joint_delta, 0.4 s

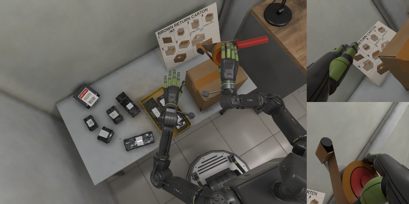R joints 64 9 -53 102 -34 -97 55, 609 -104 480, 77 -36 -53, 47 -24 85, 96, tips 15 -4 125, 21 111 120, 3 113 122, -13 110 120, -28 108 100. L joints 44 33 -32 101 45 -55 9, 608 129 285, 40 -23 -89, -77 44 -46, 29, tips 55 -104 74, 27 -143 97, 4 -153 102, -17 -144 98, -40 -123 85. Torso joints 457. Base. Camera 249 339 1482, 28 -6 -96, -41 -91 -6

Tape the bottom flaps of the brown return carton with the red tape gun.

R501500500504499497497490t497529502i499491502m501487501r502490503l500500500 L500501501503500498502501t500500500i500500500m500500501r500500500l500500500 B572569547
